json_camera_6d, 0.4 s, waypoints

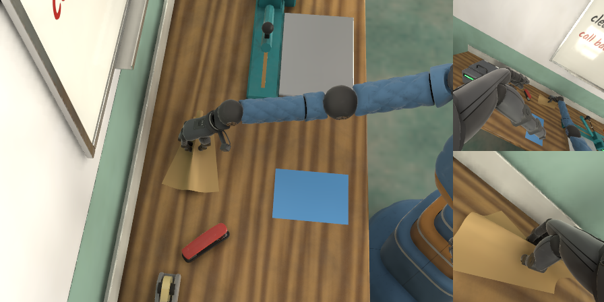R -93 -13 1672, 1 46 89, -99 -10 6, 15, tips 17 33 122, 25 63 124, 6 66 124, -14 61 121. L 462 148 980, -33 -49 81, 90 -43 11, 96, tips 17 13 122, 29 -106 124, 6 -107 125, -18 -107 121. Camera 1515, -2 -46 -89
{"right": {"position": [-0.093, -0.013, 1.672], "rotation": [-0.120, 0.884, -0.452, -0.993, -0.104, 0.060], "gripper": 0.015, "thumb": [0.017, 0.033, 0.122], "index": [0.025, 0.063, 0.124], "middle": [0.006, 0.066, 0.124], "ring": [-0.014, 0.061, 0.121]}, "left": {"position": [0.462, 0.148, 0.980], "rotation": [-0.293, -0.762, -0.578, 0.898, -0.426, 0.106], "gripper": 0.096, "thumb": [0.017, 0.013, 0.122], "index": [0.029, -0.106, 0.124], "middle": [0.006, -0.107, 0.125], "ring": [-0.018, -0.107, 0.121]}}

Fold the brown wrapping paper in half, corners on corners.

{"right": {"position": [-0.093, -0.024, 1.650], "rotation": [-0.120, 0.884, -0.452, -0.993, -0.104, 0.059], "gripper": 0.008, "thumb": [0.017, 0.037, 0.122], "index": [0.025, 0.059, 0.124], "middle": [0.006, 0.062, 0.124], "ring": [-0.014, 0.059, 0.121]}, "left": {"position": [0.462, 0.148, 0.980], "rotation": [-0.292, -0.761, -0.579, 0.899, -0.426, 0.106], "gripper": 0.096, "thumb": [0.017, 0.013, 0.122], "index": [0.029, -0.106, 0.124], "middle": [0.006, -0.107, 0.125], "ring": [-0.018, -0.107, 0.121]}}
